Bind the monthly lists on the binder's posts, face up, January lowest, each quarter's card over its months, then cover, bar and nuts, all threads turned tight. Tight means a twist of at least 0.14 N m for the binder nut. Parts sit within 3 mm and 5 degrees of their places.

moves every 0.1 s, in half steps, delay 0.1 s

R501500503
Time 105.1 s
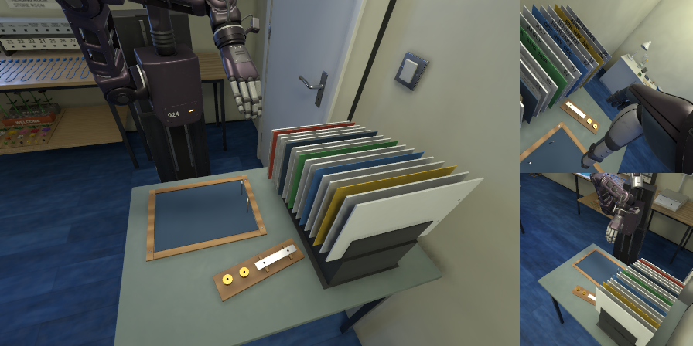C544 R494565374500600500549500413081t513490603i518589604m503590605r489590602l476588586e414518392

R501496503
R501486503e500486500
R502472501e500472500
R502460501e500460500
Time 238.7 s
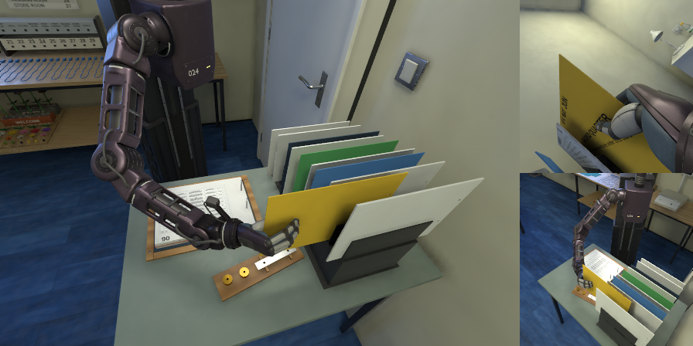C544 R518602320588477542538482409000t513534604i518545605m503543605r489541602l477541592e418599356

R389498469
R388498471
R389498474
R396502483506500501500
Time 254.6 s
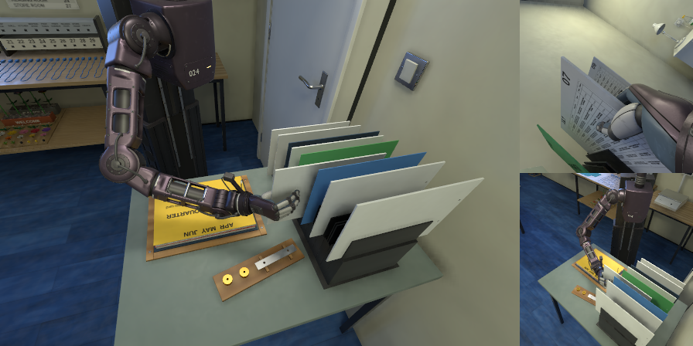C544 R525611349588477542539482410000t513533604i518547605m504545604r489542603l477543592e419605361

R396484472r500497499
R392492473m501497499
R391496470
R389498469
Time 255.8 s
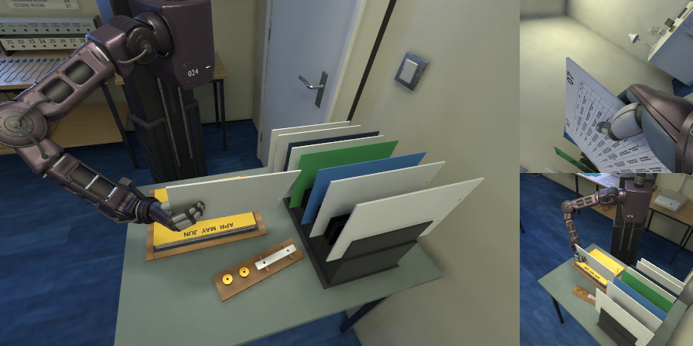C544 R468611338589475537538500408000t513533604i517547605m504544605r489540602l477542592e381574354

R467512536539502510500
R468512534539502510500
R468512534539502510500
R468510534538502512500
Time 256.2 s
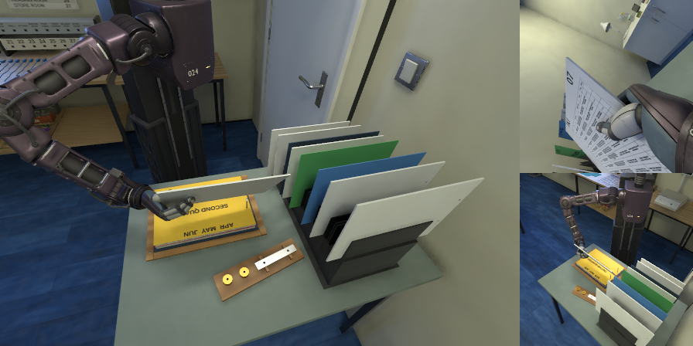C544 R461613344592473528535528411000t513533604i517547605m504544605r489540602l477542592e378566353

R468510534539502510500
R468514534539502510500
R469518532537502510500
R472522529537502510500
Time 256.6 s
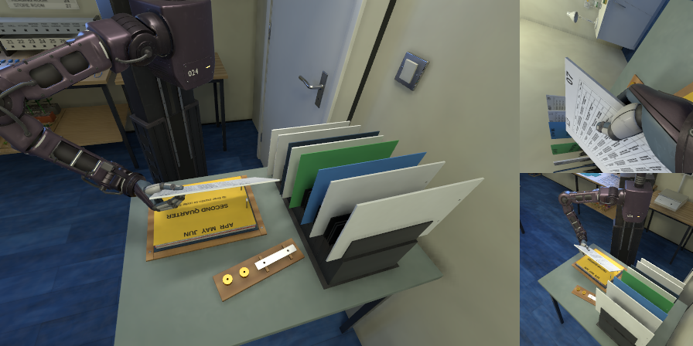C544 R454616351595474519530554422000t513533604i517547605m504545605r489540602l477542592e378559352

R473524527539502510500
R475526528539500510500
R474526530538500512500
R474526530538502512500t500512496i500491497m500497499
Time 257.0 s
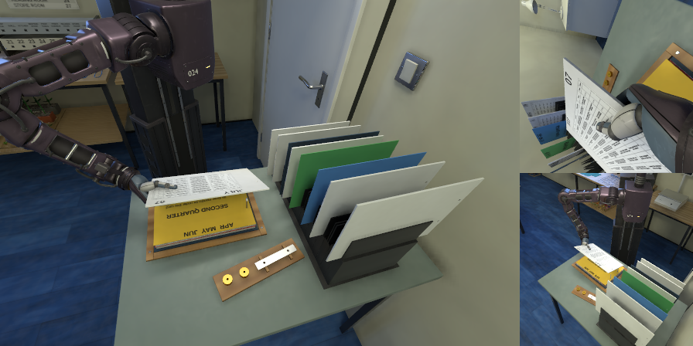C544 R448622356597478511524576439000t513534604i517547605m504545605r489541602l477542592e378556352

R473526527539502510500
R477532523539502510500
R482538521536502511500
R489548515535502511500
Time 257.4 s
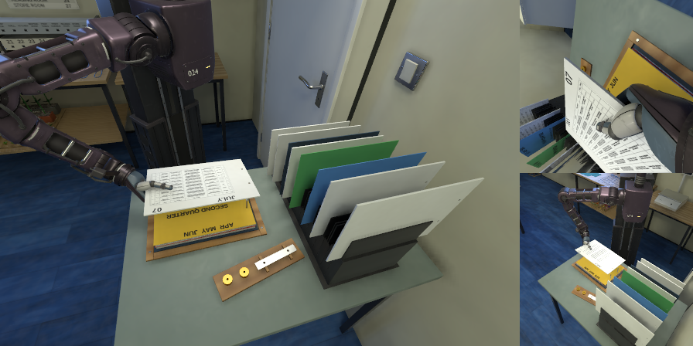C544 R442628361599484504516591462000t513534604i517547606m504545605r489541602l477542592e378554351

R494554508533502510500
R499536502522502505500
R502514501
R504500502502500501500
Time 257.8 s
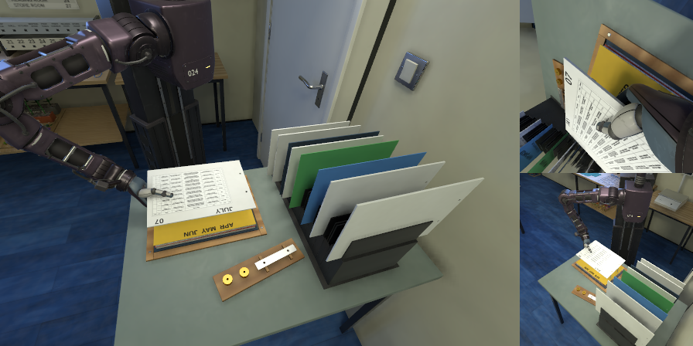C544 R441637362599489500511597480000t513534604i517548606m504545605r489541603l477542592e377558353

hold
hold
R502508501494502498500
R503516499490504498500
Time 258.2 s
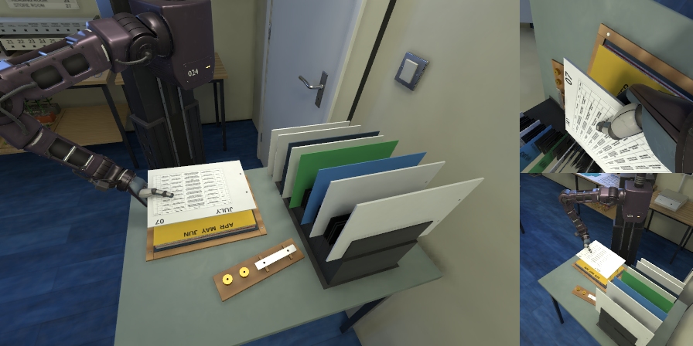C544 R441637362599490500510597479000t513534604i517548606m504545605r489541603l477542592e377558353

R504514502
hold
hold
R502498501
